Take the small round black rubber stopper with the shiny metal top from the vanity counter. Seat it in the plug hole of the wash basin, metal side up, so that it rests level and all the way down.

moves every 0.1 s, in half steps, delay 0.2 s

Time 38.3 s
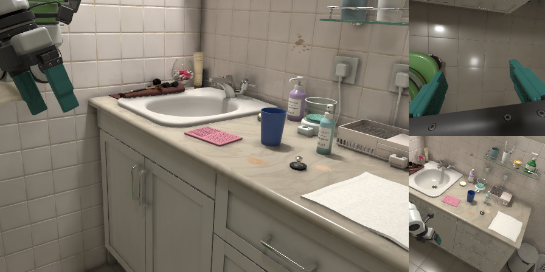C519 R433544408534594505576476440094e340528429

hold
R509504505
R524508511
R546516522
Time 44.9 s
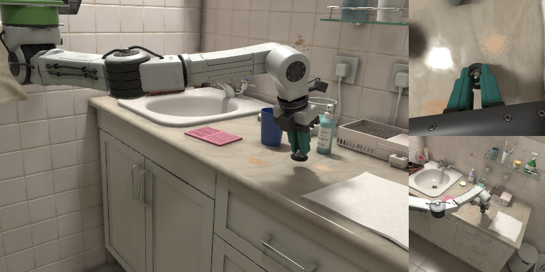C519 R559581471529592526567500425016e456535457

hold
hold
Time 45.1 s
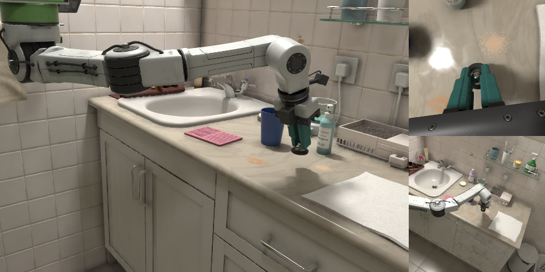C519 R559577471529592526566500425016e456533457

hold
R492484506
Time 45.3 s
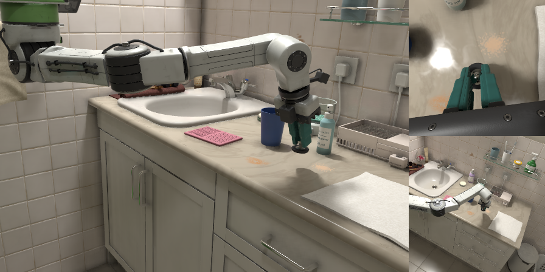C519 R559577471529592526567500425016e456533458

R481470517500498500500
R459464537500494500500
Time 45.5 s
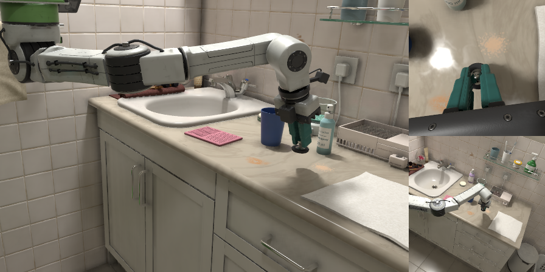C519 R559577471529592526567500425016e456533458

R439468556500488500500e460486452
R425474569500482500500e456486451
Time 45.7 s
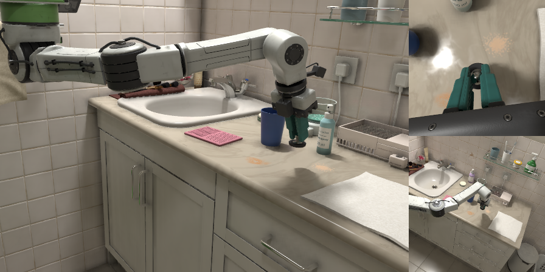C519 R556573474529592526567500426016e455531456

R420480577503476501500e461492460
R418486584503472501500e470502469
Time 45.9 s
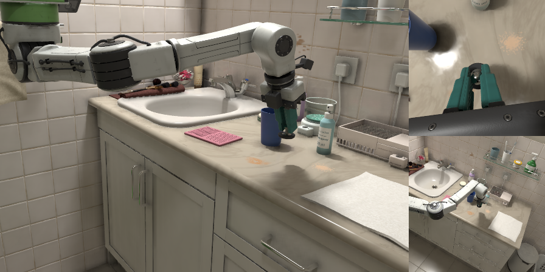C519 R549569480528592527571499429016e450530450

R421486586501470502500e481498482
R422490587501468502500e489498489
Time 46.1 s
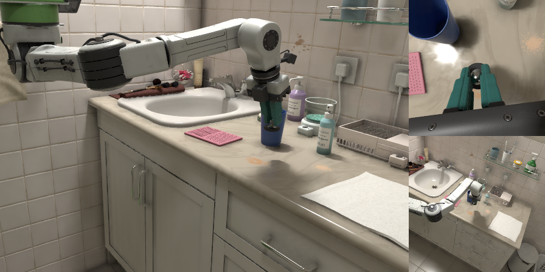C519 R541568489526592530577499436016e446529446

R424488588501468502500e493496494
R427490589501470502500e500496500
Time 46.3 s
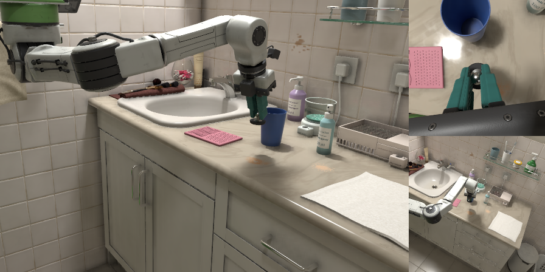C519 R535567496523592532582499442016e444529444

R429490593501470502500e504496505
R431492594501470502500e511498511
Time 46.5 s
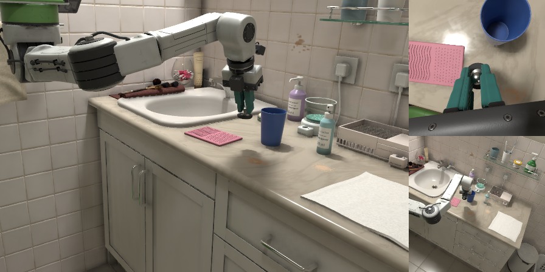C519 R525565507518592534589500454016e443529443

R434492595500470500500e519496518
R437494596500470500500e523494523
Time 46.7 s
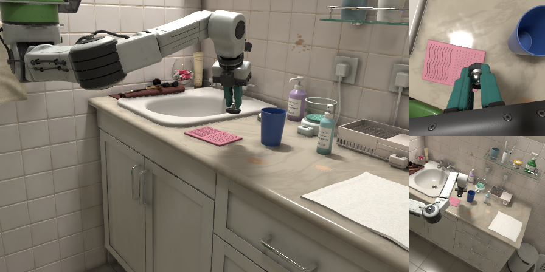C519 R519565515515592536592500462016e443528443

R439494597500470500500e531496532
R442496598503470501500e536498539
